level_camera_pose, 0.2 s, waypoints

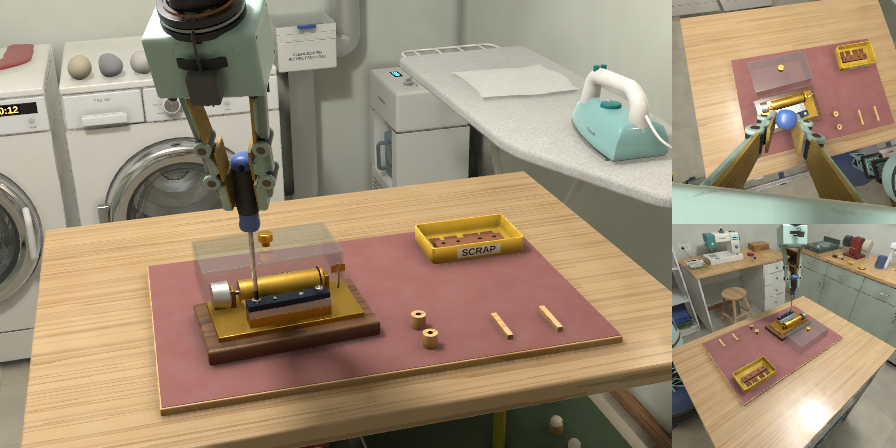R -125 413 1031, 7 94 34, 99 -3 -13, 30. Camera 652, -1 41 91, 100 3 0
R469603508507594534599497487030

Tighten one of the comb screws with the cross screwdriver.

R468604508523594527582497442000
